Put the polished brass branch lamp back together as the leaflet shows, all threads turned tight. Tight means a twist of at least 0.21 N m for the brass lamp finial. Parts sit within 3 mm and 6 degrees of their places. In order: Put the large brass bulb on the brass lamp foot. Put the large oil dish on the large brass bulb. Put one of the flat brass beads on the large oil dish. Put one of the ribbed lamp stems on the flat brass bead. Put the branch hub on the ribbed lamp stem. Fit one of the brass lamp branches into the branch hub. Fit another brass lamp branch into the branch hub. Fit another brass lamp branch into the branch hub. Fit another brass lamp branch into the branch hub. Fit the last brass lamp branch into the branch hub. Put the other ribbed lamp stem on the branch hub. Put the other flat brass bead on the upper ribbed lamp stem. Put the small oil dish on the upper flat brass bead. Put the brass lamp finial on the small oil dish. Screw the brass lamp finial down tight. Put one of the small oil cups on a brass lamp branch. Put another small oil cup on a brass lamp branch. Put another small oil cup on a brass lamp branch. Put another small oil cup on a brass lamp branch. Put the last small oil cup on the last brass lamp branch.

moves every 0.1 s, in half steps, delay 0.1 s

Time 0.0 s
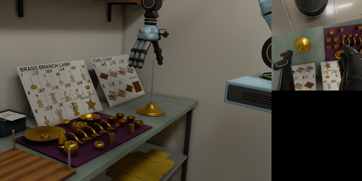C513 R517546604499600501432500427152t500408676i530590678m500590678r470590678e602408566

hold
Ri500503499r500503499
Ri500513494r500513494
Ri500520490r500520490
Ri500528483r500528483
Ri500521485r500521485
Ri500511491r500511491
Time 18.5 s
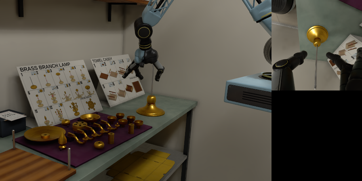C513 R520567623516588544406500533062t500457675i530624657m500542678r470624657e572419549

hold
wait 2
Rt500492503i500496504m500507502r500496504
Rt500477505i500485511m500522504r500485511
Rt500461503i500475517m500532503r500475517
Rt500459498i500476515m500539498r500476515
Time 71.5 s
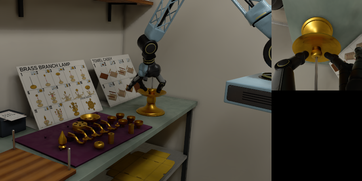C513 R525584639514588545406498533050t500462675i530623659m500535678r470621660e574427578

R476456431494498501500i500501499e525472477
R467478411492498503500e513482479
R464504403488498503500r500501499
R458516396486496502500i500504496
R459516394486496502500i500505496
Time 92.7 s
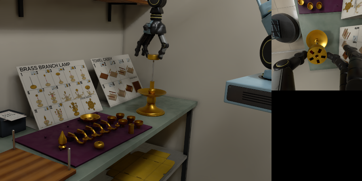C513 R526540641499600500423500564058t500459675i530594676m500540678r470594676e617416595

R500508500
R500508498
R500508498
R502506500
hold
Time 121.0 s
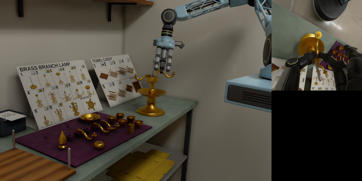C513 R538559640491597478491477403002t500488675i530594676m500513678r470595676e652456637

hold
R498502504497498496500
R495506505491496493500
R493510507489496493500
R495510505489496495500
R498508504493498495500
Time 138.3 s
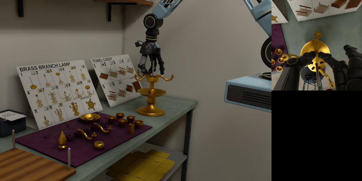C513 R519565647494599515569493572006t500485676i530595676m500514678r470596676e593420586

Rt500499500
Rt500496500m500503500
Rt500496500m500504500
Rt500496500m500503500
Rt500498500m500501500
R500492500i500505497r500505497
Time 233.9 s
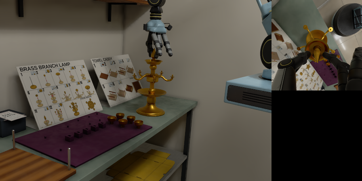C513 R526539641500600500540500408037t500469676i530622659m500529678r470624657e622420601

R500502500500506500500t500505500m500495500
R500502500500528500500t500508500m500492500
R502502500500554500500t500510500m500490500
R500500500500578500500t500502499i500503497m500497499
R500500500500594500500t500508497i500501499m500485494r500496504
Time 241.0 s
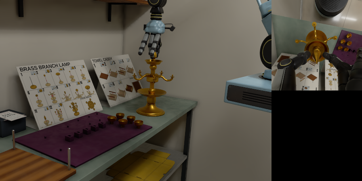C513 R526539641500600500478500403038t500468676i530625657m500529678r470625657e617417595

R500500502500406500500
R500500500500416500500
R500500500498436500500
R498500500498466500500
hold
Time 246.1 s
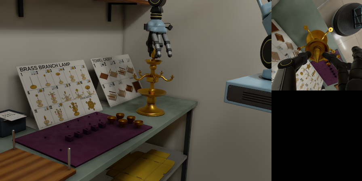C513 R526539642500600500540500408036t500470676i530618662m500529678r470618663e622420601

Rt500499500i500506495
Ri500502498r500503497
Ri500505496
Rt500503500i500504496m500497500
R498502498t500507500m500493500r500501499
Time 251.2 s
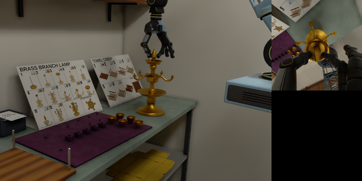C513 R526539641500600500585500552031t500472675i530595676m500527677r470595676e595412569

R502500498500404502500t500498500i500507497m500502500r500507497
R502500498500404502500t500498501i500517491m500501501r500517491
R502500500498404500500i500519489m500501501r500517490
R500500500498404500500i500516489r500516490
R500500500498404502500i500513490r500513490
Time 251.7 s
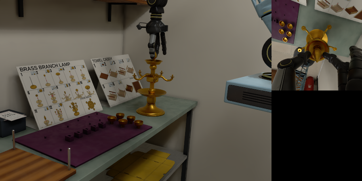C513 R526539641501600500516500599037t500469675i530614666m500529678r470613666e599411573

R502500500500404502500i500510492r500511491
R502500500500404502500
R502500500500404500500i500503497
R502500500500406500500t500499500r500502498
R502500498500406500500i500501499
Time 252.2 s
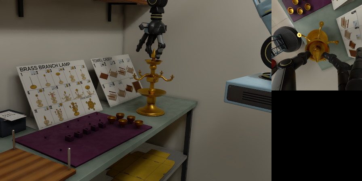C513 R527539641500600501436500577037t500469675i530623658m500529678r470624657e604411578

R500500498498404500500
R500500500498404500500
R500500502498404502500e523504527
R500498502500404502500
R502498502500404502500
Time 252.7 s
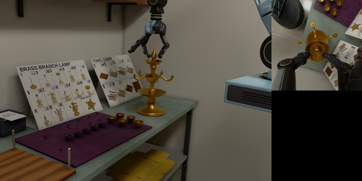C513 R527539641500600500400500502038t500468675i530624657m500529678r470625657e609412583

R500500500500404500500
R500500500500406500500
R500500502500406500500
R500500502498404500500
R498500502498404500500e524514535
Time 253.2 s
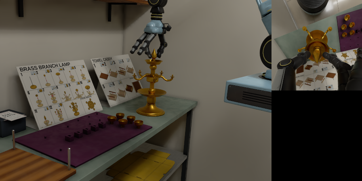C513 R527539641500600500432500426038t500468675i530624657m500529678r470625657e613414589

R498500502500404502500
R500500502500404502500
R500500500500402500500
R498500500500406500500
R498500502498416500500
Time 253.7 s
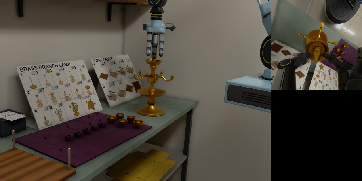C513 R526539641500600500512500401038t500468675i530624657m500529678r470625657e619418598

R500500502498436500500
R500502500500466500500
hold
R500498498
hold
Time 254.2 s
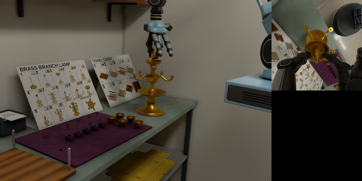C513 R526539641500600500540500408038t500468675i530624657m500529678r470625657e621419601

Rm500499500
Rt500504500m500496500
R498500498500502500500t500507500m500493500
R500500498500522500500t500510500m500490500
R500500498500548500500t500511500m500493500
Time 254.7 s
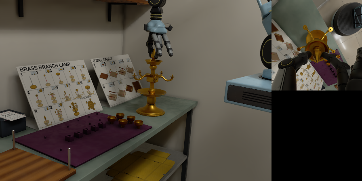C513 R526539641500600500535500406027t500474675i530624657m500524678r470625657e621419600

R500500498500574500500t500502499i500499501m500493498r500499501
R500502498500588500500t500511495i500494505m500479491r500495504
R500502498500596500500t500520491i500493506m500466483r500493506
R502500500500596500500t500523490i500492506m500464482r500492506
R502500500500596498500t500525490i500492506m500463482r500492506
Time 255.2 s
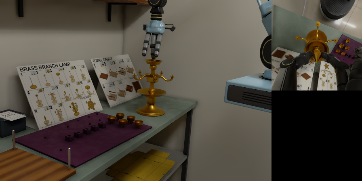C513 R526539641499600500461500408023t500475675i530618663m500522677r470618662e616415593

R502498500500596498500t500524490i500492506r500492506
R502498498502598498500i500492505r500492505
R502498498502598500500i500492505r500492505
R502498498500596500500i500492505r500492505
R504498499500596498500i500492505r500492504e486494482
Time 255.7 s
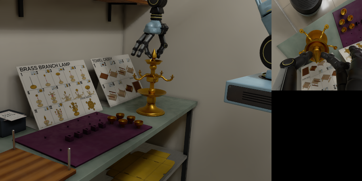C513 R526539641499600500405499469023t500476675i530606671m500522677r470606670e610413585

R504500499500596498500i500492505r500492504
R504500499500596498500i500493503r500493504
R504498499500588498500
R504498499500576498500r500495503
R504500499500570498500i500498501
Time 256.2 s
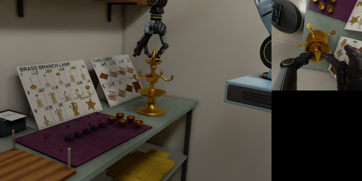C513 R526539641500600500411500546023t500476675i530596675m500522677r470597675e606412581

R504500499500568498500
R504498500500568498500
R504498500500568498500
R504500500500568498500
R504500499500568498500
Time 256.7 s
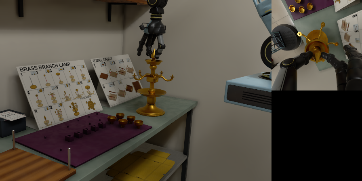C513 R526540641500600501454500589023t500476675i530595676m500522677r470595676e603411577

R504500500500568498500
R504500500498568498500
R504500500498568500500
R502500500500568500500
R502500498500570498500
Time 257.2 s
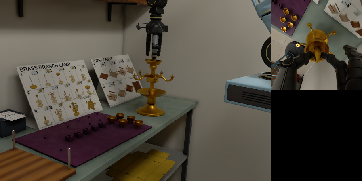C513 R526539641500600500513500599023t500476675i530595676m500522677r470595676e599411573

R502500498500568498500
R502500500498568500500
R502500500500568500500
R502500500500568498500
R502500500500568498500
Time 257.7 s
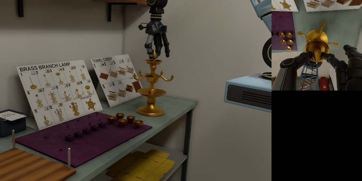C513 R526540641500600500568500574023t500476675i530595676m500522677r470595676e595411570

R502500500500568500500
R500500500500570500500e493502493
R500500500500570500500
R500500500500568500500
R500500500500568500500
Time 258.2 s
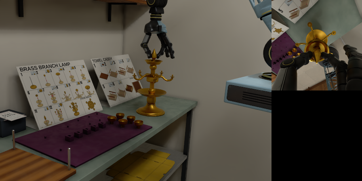C513 R526540641500600500598500521023t500476675i530595676m500522677r470595676e593412567

R500500500500568500500
R500500500500562500500
R500500500500554500500
R498500500500536500500
hold
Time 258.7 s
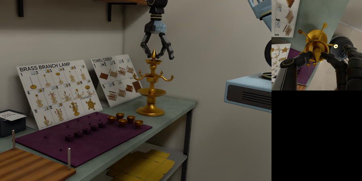C513 R526540641500600500596500473023t500476675i530595676m500522677r470595676e590412564

R500500500500494500500
hold
hold
hold
hold
R500500500500514500500
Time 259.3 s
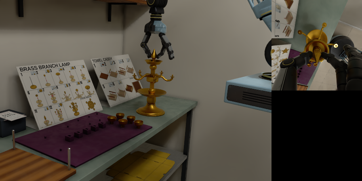C513 R526540641500600500597500475023t500476675i530595676m500522677r470595676e590412564

R500500500500526500500
R500500500500520500500
hold
hold
R500500500500516500500
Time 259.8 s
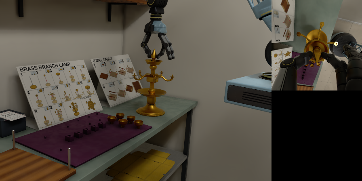C513 R526540641500600500594500465023t500476675i530595676m500522677r470595676e589412564

R502500500500530500500
R502500500500532500500
R500500500500528500500
R500500500500518500500
hold
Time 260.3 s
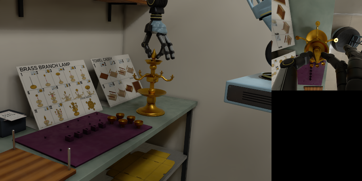C513 R526540641500600500584500446023t500476675i530595676m500522677r470595676e588413562

hold
R500498500t500518493m500471488
Rt500506498m500490497
R500496500t500499500m500499500
Rm500501500
hold
Rt500500499m500500499
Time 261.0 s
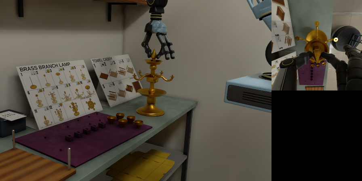C513 R526539641500600500583500445028t500474675i530595676m500525678r470595676e588413562

R502500500t500497499m500502499
Rt500492500i500510495m500506499r500510495
Rt500491501i500519490m500507500r500519490
Rt500495501i500520488m500505501r500523486
Ri500515490r500515490
R500486500t500496500i500510492m500504500
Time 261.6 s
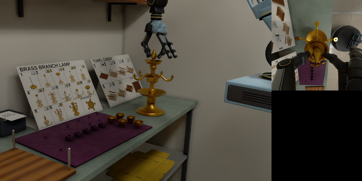C513 R526539641500600500583500445042t500466676i530613666m500532678r470615665e588413562

R500468500t500494500i500509493m500506500r500505496
R499444494500498500500m500505500r500505496
R498432486500494500500r500505495
R492462467500482500500i500505496r500504496
R486516448500470500500r500505496
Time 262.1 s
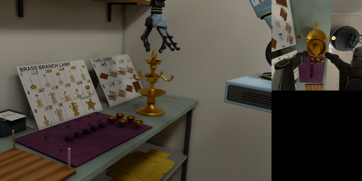C513 R526528640500600500585500447053t500461676i530622660m500537678r470621661e593409558

R484560434500462500500i500502498r500505496
R482570429500462500500
R484566430500462500500
R484566430500462500500
R484568430500462500500
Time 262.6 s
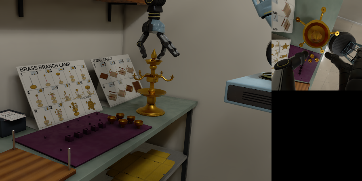C513 R522542623500600500597500477053t500460676i530625657m500537678r470624658e591409556

R484568430498462500500
R484566430498462500500
R484566432500462502500
R484566430500462502500
R484566430500462500500
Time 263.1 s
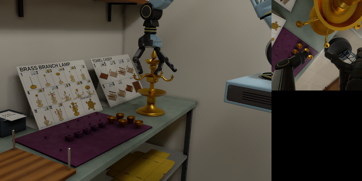C513 R517559605500600500599500511053t500460676i530625657m500537678r470623658e585412555

R484566432500462500500
R484568430500462500500
R484566430500462502500e467522506
R484566430500462502500
R484566432500462502500
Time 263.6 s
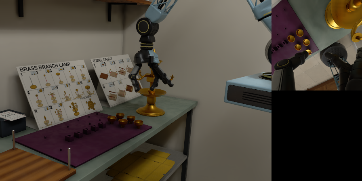C513 R513577587500600500590500544053t500460676i530625657m500537678r470623658e576418555

R484566432500462500500
R484568434498464500500
R487570438498468502500
R491564457500476502500
R495554475500486502500
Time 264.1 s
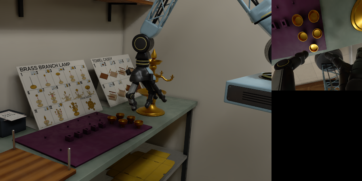C513 R509594571500600500572500570053t500460676i530625657m500537678r470623658e564426553

R497534490
hold
R502500500500500500500
hold
hold
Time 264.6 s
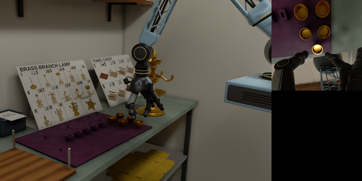C513 R509600569500600500569500573053t500460676i530625657m500537678r470623658e561429554

hold
R497514506
R493532509
R493544509
R498540504
